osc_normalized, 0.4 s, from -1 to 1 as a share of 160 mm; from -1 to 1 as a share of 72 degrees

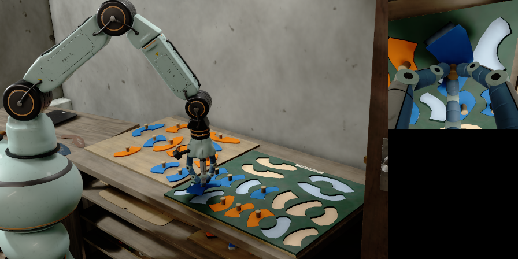R 334 -386 70, 0 1 -100, 62 79 1, 11, tips 0 -13 146, 11 7 146, -13 7 146. Base. Camera -696 -1478 817, 63 69 -36, 72 -69 -6

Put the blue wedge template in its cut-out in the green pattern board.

[-0.004, -0.046, -0.062, 0.000, 0.000, 0.000, 1.00, 0.000, 0.000, 0.000, 0.000, 0.000, 0.000, 0.000, 0.000, 0.000, 0.000, 0.000, 0.000]
